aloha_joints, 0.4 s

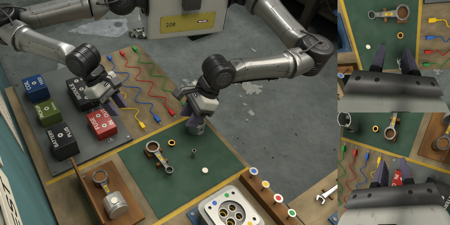R joints 27 85 -29 138 -97 56 6, 391 -306 160, 41 42 -81, 70 -71 -1, 29. L joints 84 14 -85 103 -100 71 3, 469 -99 152, 10 -41 -91, -99 -8 -7, 38. Torso joints 265. Base. Camera 1018 -331 852, -63 19 -75, 24 97 4
[1.466, 0.245, -1.477, 1.791, -1.751, 1.234, 0.048, 0.40, 0.472, 1.491, -0.503, 2.401, -1.692, 0.975, 0.108, 0.30, 0.265, 0.000, 0.000, 0.000]

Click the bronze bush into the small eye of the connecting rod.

[1.303, 0.160, -1.549, 1.722, -1.994, 1.094, 0.285, 0.40, 0.390, 1.380, -0.565, 2.355, -1.844, 0.848, 0.050, 0.30, 0.265, 0.000, 0.000, 0.000]
